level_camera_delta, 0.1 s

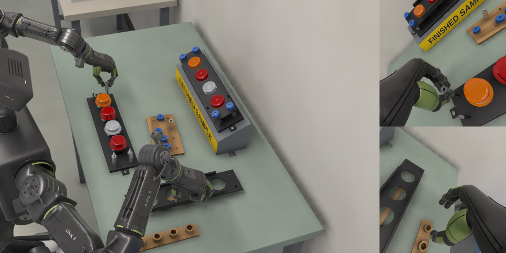R 55 1125 872, -1 100 -1, 98 1 19, 57, tips 15 10 124, 24 83 125, 6 83 125, -10 40 66, -21 39 60. L -251 1176 1425, 3 100 0, -96 3 -28, 7, tips 15 -35 124, 24 -57 125, 7 -56 125, -10 -43 56, -22 -42 51. Base. Camera 1261, 3 70 72, 100 -5 0

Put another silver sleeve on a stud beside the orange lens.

R500500500500500500501t500500500m500500500r500500500l501500500 L500519499500500500493t502488496i498508497m500506497r500500500l501501500 B500500500
